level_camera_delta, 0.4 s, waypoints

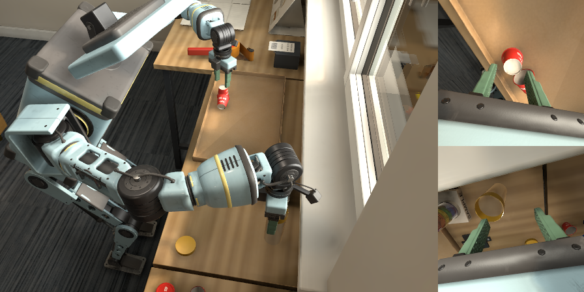R 138 829 528, 0 100 1, -17 1 -99, 78. L 13 921 1218, 0 100 0, 67 0 -74, 49. Base. Camera 1002, 0 73 68, 100 0 0

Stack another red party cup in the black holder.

R500500500 L504537498500500500500 B500500500
